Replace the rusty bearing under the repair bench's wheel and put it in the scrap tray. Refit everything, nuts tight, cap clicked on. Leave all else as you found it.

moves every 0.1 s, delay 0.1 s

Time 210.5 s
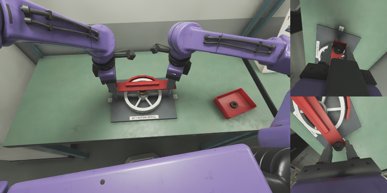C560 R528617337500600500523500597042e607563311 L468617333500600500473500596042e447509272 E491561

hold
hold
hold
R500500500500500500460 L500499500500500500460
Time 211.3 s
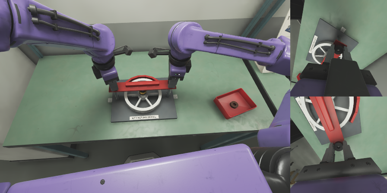C560 R528617337500600500506500600028e607564311 L468617333500600500458500591028e450508271 E491561

R500500500500525500500 L500500500500525500500
R500500500500549500500e500492499 L500500500500549500500
R500500500500568500500 L500500500500567500500
R500500500500575500500 L500500500500575500500e457507513
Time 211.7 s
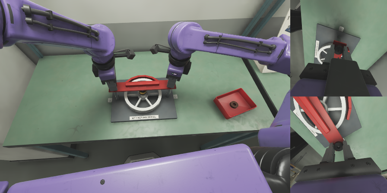C560 R528617337500600500538500593028e607563311 L468617333500600500489500599028e446509272 E491561

R500500500500578500500 L500500500500578500500
R500500500500578500500e499485498 L500500500499579500500
R500500500500579500500 L500500500499579499500
R500500500500579500500 L501500500499578500500e457520514
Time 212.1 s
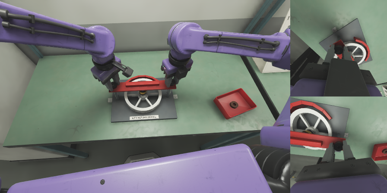C560 R528618337500600500596500530028e607558310 L468618333499600501570500571028e433511276 E491561

R500500500500579500500 L501500500499578500500
R500500500500579500500e496484498 L501500500499578500500
R500500500500579501500 L501500500499578500500
R500500500500579501500 L501500500499578500500e467529512
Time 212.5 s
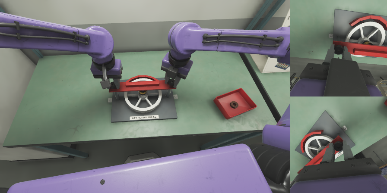C560 R528618337500600500576500434028e606551309 L468618333500600500598500478028e417520281 E491561

R500500500500578501500 L501500500499578500500
R500500500500578500500e495482496 L501500500500578500500e472531511
R500500500500579500500 L501500500500578500500
R500500500500579500500e494481496 L501500500500579500500e477531509
